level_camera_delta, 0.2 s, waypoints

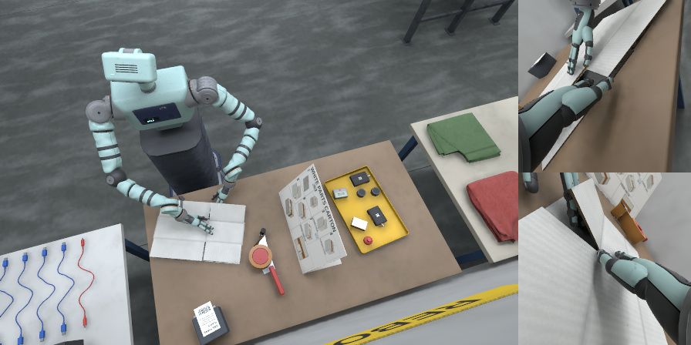R -342 1487 412, 3 99 -10, 90 -7 -42, 41, tips 56 74 71, 29 123 78, 5 132 82. L -218 1491 565, -9 99 5, 36 -2 93, 42, tips 58 -73 73, 29 -123 77, 6 -133 80. Base. Camera 1480, -2 90 43, 100 2 0

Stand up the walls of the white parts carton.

R499505503498498503517t513484507i500500501m500500500 L502508502506499498485t500500501i500500500m494514514 B500499500
